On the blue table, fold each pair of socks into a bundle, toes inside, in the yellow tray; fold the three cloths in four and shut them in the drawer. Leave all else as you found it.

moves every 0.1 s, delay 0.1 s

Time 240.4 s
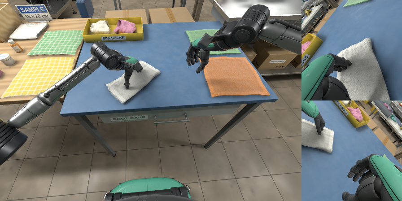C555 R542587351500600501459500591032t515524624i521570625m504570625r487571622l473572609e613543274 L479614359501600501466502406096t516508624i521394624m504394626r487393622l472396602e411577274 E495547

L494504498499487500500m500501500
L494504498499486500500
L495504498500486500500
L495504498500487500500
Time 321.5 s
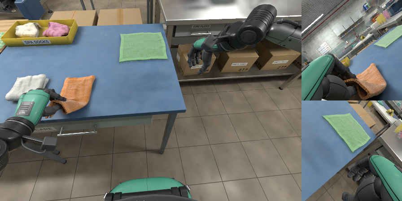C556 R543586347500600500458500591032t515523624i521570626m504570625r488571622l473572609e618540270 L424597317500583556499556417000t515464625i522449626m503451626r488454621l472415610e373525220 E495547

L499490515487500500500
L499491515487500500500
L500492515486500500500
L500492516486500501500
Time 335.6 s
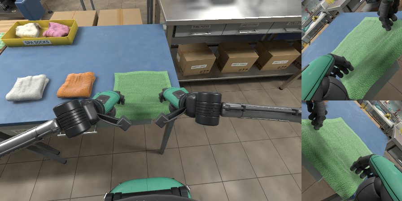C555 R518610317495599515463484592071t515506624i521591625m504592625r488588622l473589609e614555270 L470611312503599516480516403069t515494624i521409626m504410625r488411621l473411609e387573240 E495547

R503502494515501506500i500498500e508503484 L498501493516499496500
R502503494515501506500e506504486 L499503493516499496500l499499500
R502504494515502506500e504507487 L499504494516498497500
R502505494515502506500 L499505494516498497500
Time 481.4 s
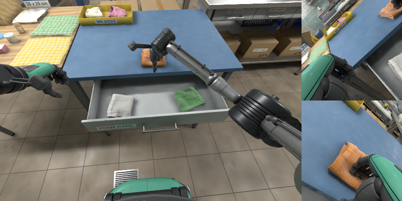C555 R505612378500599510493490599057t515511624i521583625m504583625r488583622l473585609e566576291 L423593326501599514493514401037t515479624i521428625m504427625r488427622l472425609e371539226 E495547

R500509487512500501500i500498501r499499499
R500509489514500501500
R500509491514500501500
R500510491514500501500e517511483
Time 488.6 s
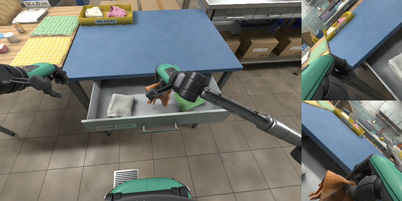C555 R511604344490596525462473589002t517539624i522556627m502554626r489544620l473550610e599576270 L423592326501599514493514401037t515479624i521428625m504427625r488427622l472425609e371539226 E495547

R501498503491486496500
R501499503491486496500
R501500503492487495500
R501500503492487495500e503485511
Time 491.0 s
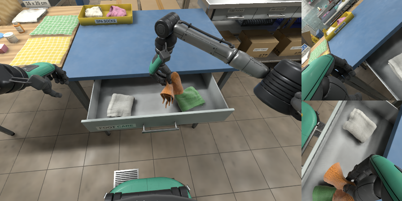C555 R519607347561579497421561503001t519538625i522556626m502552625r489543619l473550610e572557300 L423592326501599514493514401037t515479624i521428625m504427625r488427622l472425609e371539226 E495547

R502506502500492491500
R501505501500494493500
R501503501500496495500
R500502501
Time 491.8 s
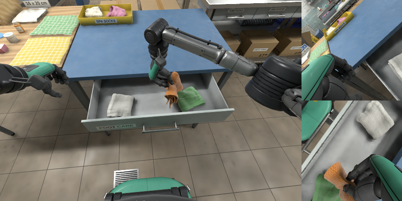C555 R520608348570572503428570496001t519538625i522556626m502552625r489543619l473550610e569556301 L423592326501599514493514401037t515479624i521428625m504427625r488427622l472425609e371539226 E495547

hold
R499501501
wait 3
R501502501
R504503502
R506505502500499499500
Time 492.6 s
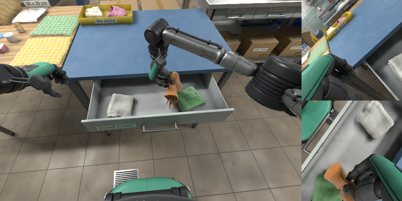C555 R521609348570572503428570496001t519538625i522556626m502552625r489543619l473550610e569556301 L423592326501599514493514401037t515479624i521428625m504427625r488427622l472425609e371539226 E495547

R507508503
R504511503500500498500
R500513502500500497500
R494513501
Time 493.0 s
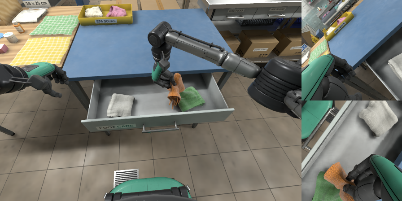C555 R524612349571571504430571496001t519538625i522556626m502552625r489543619l473550610e569557300 L423592326501599514493514401037t515479624i521428625m504427625r488427622l472425609e371539226 E495547

R491513501500500498500
R489512501500500498500
R488511501500499498500
R488511501501499498500
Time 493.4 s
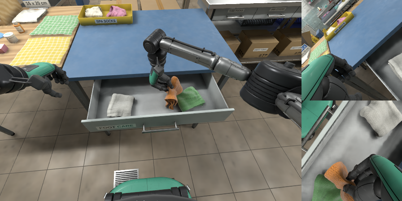C555 R520617349573568504432573496001t519538625i522556626m502552625r489543619l473550610e564559300 L423592326501599514493514401037t515479624i521428625m504427625r488427622l472425609e371539226 E495547

R488512501501500498500
R488512501500500498500
R488511501500500497500e488499501
R488510501500500497500
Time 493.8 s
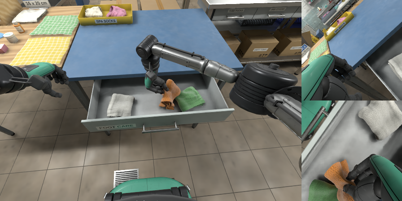C555 R515622349575566504434575496001t519538625i522556626m502552625r489543619l473550610e558560301 L423592326501599514493514401037t515479624i521428625m504427625r488427622l472425609e371539226 E495547

R488510501
R488511500500499498500
R488511501
R488512501500500498500
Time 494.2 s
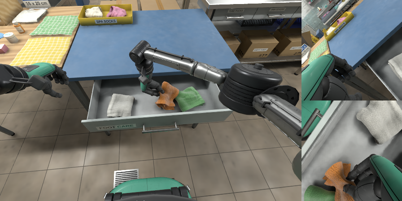C555 R510626349577564504436577496001t519538625i522556626m502552625r489543619l473550610e551561300 L423592326501599514493514401037t515479624i521428625m504427625r488427622l472425609e371539226 E495547

R488512501
R488511501500500498500
R488511501
R488511501
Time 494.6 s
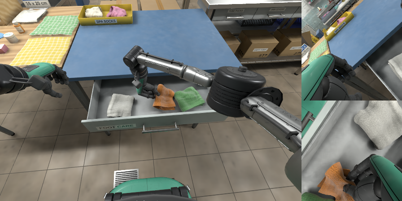C555 R506631348578562504438578496001t519538625i522556626m502552625r489543619l473550610e543562299 L423592326501599514493514401037t515479624i521428625m504427625r488427622l472425609e371539226 E495547

R488511500500499499500
R488511500
R489512501501500498500
R490511501
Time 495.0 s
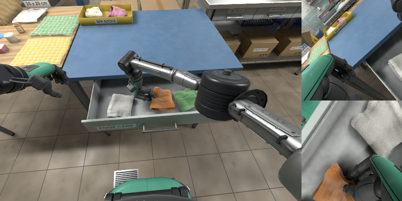C555 R502635348579561504439579497001t519538625i522556626m502552625r489543619l473550610e535562297 L423592326501599514493514401037t515479624i521428625m504427625r488427622l472425609e371539226 E495547

R491509501
R493507501
R495505501
R497503502
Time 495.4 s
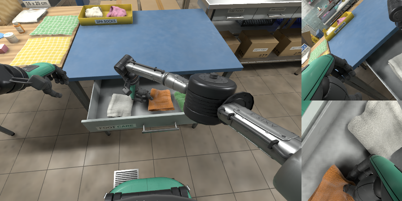C555 R499638348580560504440580497001t519538625i522556626m502552625r489543619l473550610e530563295 L423592326501599514493514401037t515479624i521428625m504427625r488427622l472425609e371539226 E495547

hold
hold
hold
Rt494501498i499507501m502508500r500508500l499507500
Rt490476501
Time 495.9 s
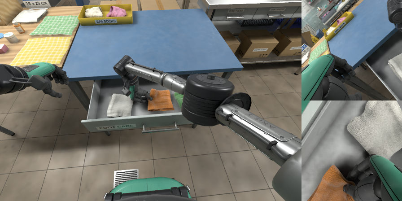C555 R499638348580560505440580497001t519538625i522556626m503552625r489543619l473550610e530563295 L423592326501599514493514401037t515479624i521428625m504427625r488427622l472425609e371539226 E495547

Rt490473501i499507500m501509500r500507500l500507500
Rt493472500i500506500r500509501l500508500
Rt497483498i500503499r499510501l500509500
Ri500499498r499510502l501509500
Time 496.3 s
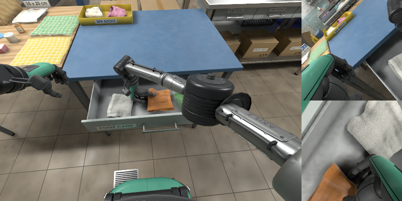C555 R499638348580560505440580497042t508508625i521566627m504563625r489557620l472562610e530563295 L423592326501599514493514401037t515479624i521428625m504427625r488427622l472425609e371539226 E495547

Rt499496499r499511502l501510500
Rl500509500
hold
hold
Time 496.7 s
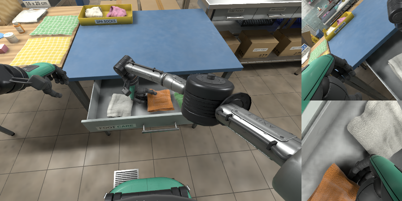C555 R499638348580560505440580497045t507504624i521564625m504563625r488567622l473573610e530563295 L423592326501599514493514401037t515479624i521428625m504427625r488427622l472425609e371539226 E495547

hold
R496501501
R493501501
R490501501499500502500
R487500501499500503500
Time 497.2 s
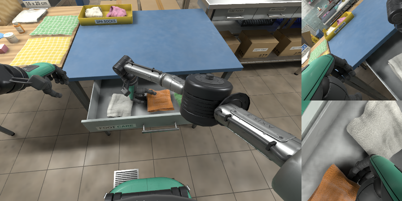C555 R498638347579561505440580497045t507504624i521564625m504563625r487568622l472574610e527562294 L423592326501599514493514401037t515479624i521428625m504427625r488427622l472425609e371539226 E495547

R485498501500500505500
R485497501500500506500
R487494501500500507500
R489491501499500508500e521497510
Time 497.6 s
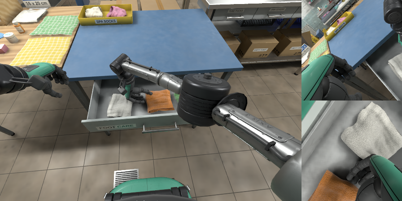C555 R492637347574567504433575496045t507504624i521564625m504563625r487568622l472574610e528562295 L423592326501599514493514401037t515479624i521428625m504427625r488427622l472425609e371539226 E495547

R493488501499500508500e526495512
R497486501499501508500e529496511
R498485501499502507500
R498485500499502507500
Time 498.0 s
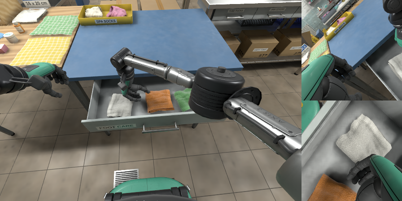C555 R489631347566575503425566496045t507504624i521564625m504563625r488568622l472574610e538560299 L423592326501599514493514401037t515479624i521428625m504427625r488427622l472425609e371539226 E495547

R499486500500502506500
R500486501500502506500
R500485500499503506500
R501485500499504507500
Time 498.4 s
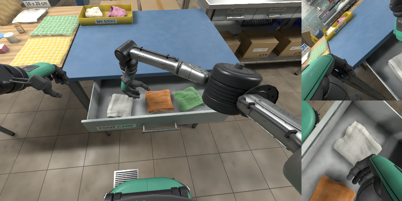C555 R489623346557582501418557499045t507504624i521564625m504563625r488568622l472574610e546559300 L423593326501599514493514401037t515479624i521428625m504427625r488427622l472425609e371539226 E495547

R503486500500504507500
R504487500500504506500
R505487499500505506500
R506487499500505506500
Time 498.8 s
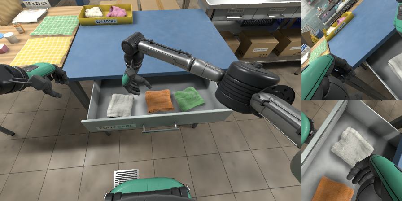C555 R491617346549587498413549505045t507504624i521564625m504563625r487568622l472574610e555560301 L423593326501599514493514401037t515479624i521428625m504427625r488427622l472425609e371539226 E495547

R506487499500506506500
R507488499500506506500
R507490499500505505500
R506492500500504504500
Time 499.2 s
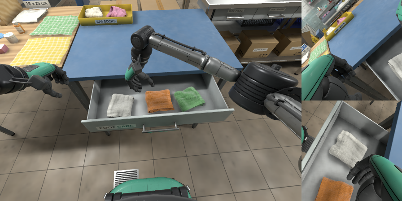C555 R493612345541591495410542511045t507504624i521564625m504563625r488568622l472574610e564560300 L423593326501599514493514401037t515479624i521428625m504427625r488427622l472425609e371539226 E495547

R503494500500504503500
R502496500500503502500
hold
hold
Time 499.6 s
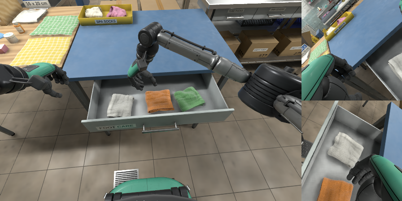C555 R495610344537593494409538516045t507504624i521564625m504563625r488568622l472574610e567560299 L423593326501599514493514401037t515479624i521428625m504427625r488427622l472425609e371539226 E495547

hold
R500500499500502501500t508507500i500496500m500495500r500494500l500496500
R502498497500505502500
R505497494500508504500t506508500i500496500m500495500r500494500l500496500
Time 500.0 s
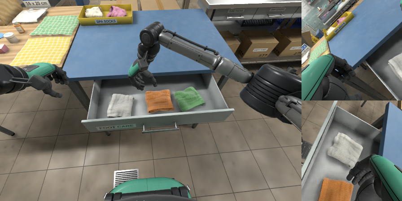C555 R496609343535593492409535521035t514510624i521560625m504559625r487563622l472570610e569561299 L423593326501599514493514401037t515479624i521428625m504427625r488427622l472425609e371539226 E495547

R506497491501510505500t502509500i500496500m500495500r500494500l500495500
R507497489502512505500t500508500i500496500m500495500r500494500l500495500
R508497487502514505500t500508500i500496500m500495500r500494500l500494499
R508498486502515506500t500507500i500496500m500495500r500494500l500494499
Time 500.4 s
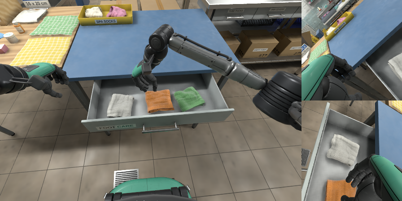C555 R499607339526596490411528536022t515518624i521556625m504554625r487556622l472565609e578563295 L423593326501599514493514401037t515479624i521428625m504427625r488427622l472425609e371539226 E495547

R508499485502514506500t500506500i500496500r500495500l500494500
R507499485503514506500t500506500i500495500 L499501501500499500500
R507499484503514505500t500506500l500495500
R508500484503514505500t500506501l500494500
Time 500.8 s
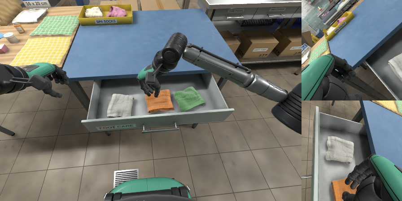C555 R502607332515598490419518555010t515526624i521551626m504550625r487551622l472558609e589566288 L423593326501599514494514401037t515479624i521428625m504427625r488427622l472425609e371540226 E495547

R508501484503514505500t500506500l500495500
R507501483504514504500t500507500l500497500
R507501482504514504500t500507500
R507503482504514504500t500506500
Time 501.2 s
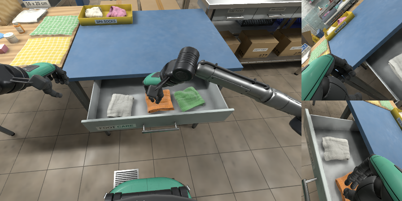C555 R506607323505600494433508574000t515535624i521550625m504550625r487551622l472553609e597567281 L423592326501599514494514401037t515479624i521428625m504427625r488427622l472425609e371540226 E495547

R507504482504515503500t500506500
R506505481504515503500t500506500
R506507481504514503500t500506500
R506509480505514503500t500505498i500497499m500499499
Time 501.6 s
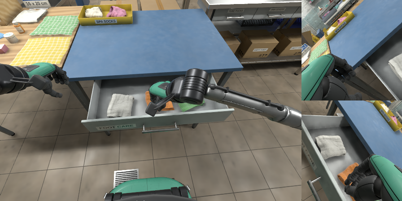C555 R508608316500600500448500586000t515540625i521551626m504550625r487551622l472553609e602570273 L423592326501599514494514401037t515479624i521428625m504427625r488427622l472425609e371540226 E495547

R506511479505514502500t501515494i499491497m501496498
R506513478505514502500t501509497i499494498m500498499
R506515477506513502500t501503499i499497499m500500501
R505518478506510501500t501502499m500501500
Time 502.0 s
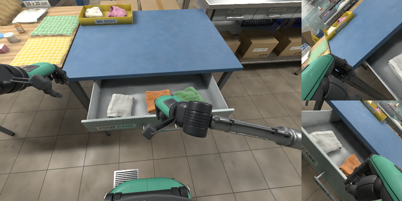C555 R511613307497600509467491594000t515542624i521551626m504549625r487551622l472553609e605574265 L423593326501599514494514401037t515479624i521428625m504427625r488427622l472425609e371540226 E495547

R503520480505508501500m501500500
R502523482504506501500
R502525484503505501500m500499500
R502527489504504500500e503504487
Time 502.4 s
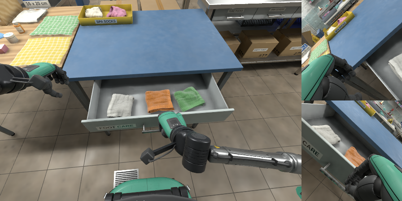C555 R513624298496599516478483596000t515541624i521551626m504549625r487551622l472553609e605578257 L423592326500599514494514401037t515479624i521428625m504427625r488427622l472425609e371540226 E495547

R500528493504504500500
R499529497504503501500i500498499
R499529499504502501500t500503499
R499526500504502501500
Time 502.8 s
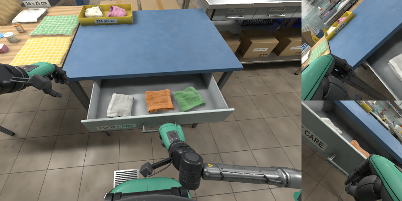C555 R513634297496597522481478596000t515541624i521551626m504549625r487551622l472553609e604582253 L423592326500599514494514401037t515479624i521428625m504427625r488427622l472425609e371540226 E495547

R499522500
R500516500502501500500
R499511501i500497499
Rt501504499
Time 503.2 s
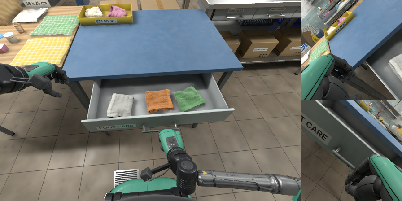C555 R513641297496597525483474595000t515541624i521551626m504549625r487551622l472553609e603584251 L423592326500599514494514401037t515479624i521428625m504427625r488427622l472425609e371540226 E495547

hold
hold
R500501501
hold
R499501503501500500500
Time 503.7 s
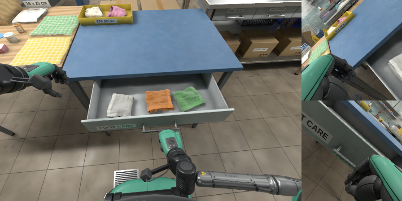C555 R514642297496597525483474595000t515541624i521551626m504549625r487551622l472553609e602584251 L423592326500599514494514401037t515479624i521428625m504427625r488427622l472425609e371540226 E495547

R498501506502501500500
R498501509503502500500
R498501512504502501500e499499504
R498501514504502501500
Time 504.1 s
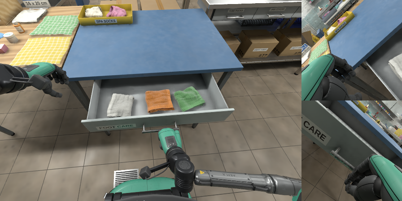C555 R513642300495595530485470594000t515541624i521551626m504549625r487551622l472553609e601585252 L423592326500599514494514401037t515479624i521428625m504427625r488427622l472425609e371540226 E495547

R498501515504502500500
R498501518504501500500m500503501r500501500
R498502521504501500500t500504499
R498502524504501501500
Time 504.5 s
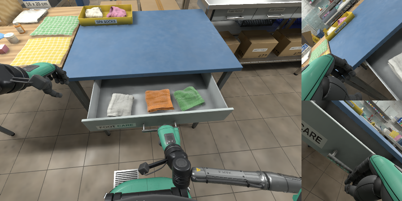C555 R513642306496594535488465593000t516540624i521551625m505542621r488546620l472553609e599586254 L423592327500599514494514401037t515479624i521428625m504427625r488427622l472425609e371540227 E495547

R498502524503501501500m499508503
R498502524503500500500
R498502523503500500500t500504498
R498501523503500500500
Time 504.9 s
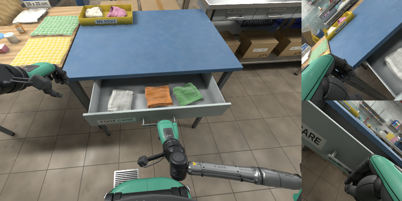C555 R512642312495592540489460591000t516540624i521551625m505541621r488546619l472553609e598587255 L423592327500599514494514401037t515479624i521428625m504427625r488427622l472425609e371540227 E495547

R498501524503501500500 L498502502
R498501524503500500500
R498501524503500500500e499497509
R498501523502500500500
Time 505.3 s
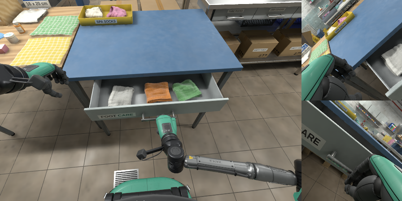C555 R511643319495590544490456589000t516540624i521550625m505541620r488546619l472553609e595588257 L423592326500599514494514401037t515479624i521428625m504427625r488427622l472425609e371540227 E495547

R498501524502500500500
R498501524502500500500
R498501523502499500500
R498501523
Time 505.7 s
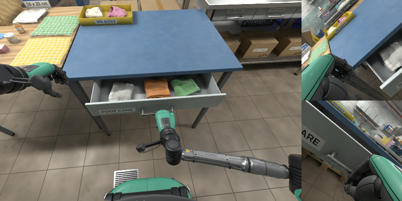C555 R510643326495588547491453588000t516540624i521550625m505541620r488546619l472553609e593588259 L423592326500599514494514401037t515479624i521428625m504427625r488427622l472425609e371540227 E495547

R498501524501500500500
R498501524502500500500
R498501523m498509505
R498500523501499500500t500503499
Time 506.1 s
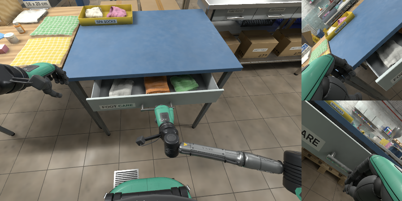C555 R510643332495587549491451587000t516540624i521550625m505541621r488546619l472553609e591589261 L423592326500599514494514401037t515479624i521428625m504427625r488427622l472425609e371540227 E495547

R498500524501499500500
R499500524e498496510
R499500524501500500500e498496510
R499501524e498497509
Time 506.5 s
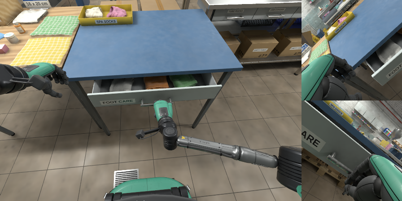C555 R509643339495586550491449586000t516539624i521550625m504541621r488546619l472553609e589588264 L423592326500599514494514401037t515479624i521428625m504427625r488427622l472425609e371540227 E495547

R499501524501499500500
R499500524501499500500 L499502502
R499500524
R499500524501500500500
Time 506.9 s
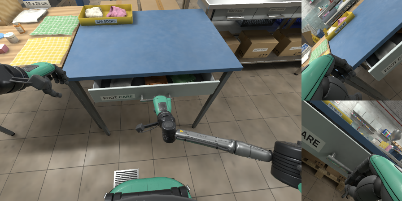C555 R508643345495585552491448585000t516539624i521550625m504541621r488546619l472553609e587588267 L423592326500599514494514401037t515479624i521428625m504427625r488427622l472425609e371539227 E495547

R499500523
R499500521
R499500520
R500500517
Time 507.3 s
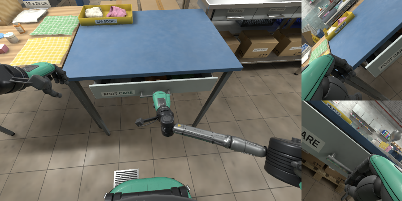C555 R508643352495585553491447584000t516539624i521550625m504541621r488546619l472553609e584589269 L423592326500599514494514401037t515479624i521428625m504427625r488427622l472425609e371539227 E495547

R500500514
hold
hold
hold
R500500510
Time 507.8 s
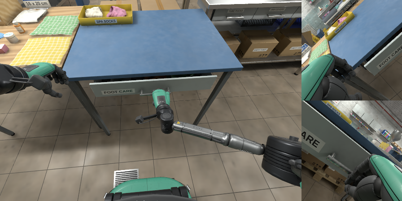C555 R508643353495585553491447584000t516539624i521550625m504541621r488546619l472553609e584588269 L423592326500599514494514401037t515479624i521428625m504427625r488427622l472425609e371539227 E495547

R500500512
R500500515500499500500
R500500517501499500500
R499500519e498495508
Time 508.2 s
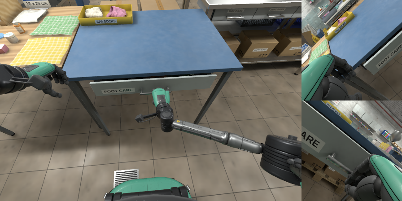C555 R507643356494584554491446584000t516539624i521550625m504541621r488546619l472553609e583589270 L423592326500599514494514401037t515479624i521428625m504427625r488427622l472425609e371539227 E495547

R499500520m498510504
R499500519500500500500
R500500517
R500500515
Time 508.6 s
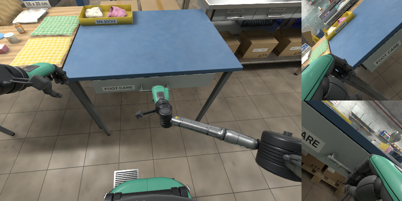C555 R507643360494584554492446584000t516539624i521550625m504541620r488546619l472553609e580588273 L423592326500599514494514401037t515479624i521428625m504427625r488427622l472425609e371540227 E495547

R500500513
hold
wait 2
R501500509
R500500511
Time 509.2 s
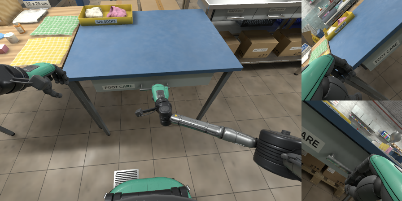C555 R507643361494584554492446584000t516539624i521550625m504541620r488546619l472553609e580588273 L423592326500599514494514401037t515479624i521428625m504427625r488427622l472425609e371540227 E495547

hold
Rt501503499
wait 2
R501500511t500503499
R500500513
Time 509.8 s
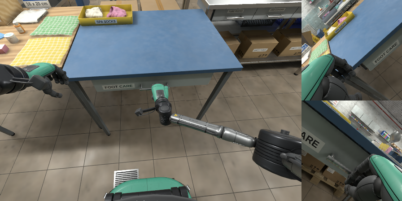C555 R507643362494584554492446584000t516539624i521550625m505540620r489545619l472553609e579588274 L423592326500599514494514401037t515479624i521428625m504427625r488427622l472425609e371540227 E495547

hold
hold
hold
R502501497
R503501485
